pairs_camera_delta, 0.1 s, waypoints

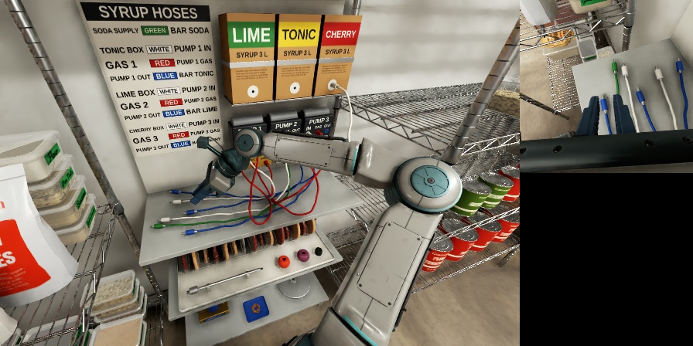R -177 66 603, -70 62 35, -9 -56 82, 18. Base. Head -23 34. Camera 531, 0 -83 -56

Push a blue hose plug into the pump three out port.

position x=-14 y=+50 z=+29 rotation rx=+0.0 ry=-2.5 rz=-1.7 | base forward=+0 left=+0 turn_left=+0.0 | head pan=+0.9 tilt=+0.7
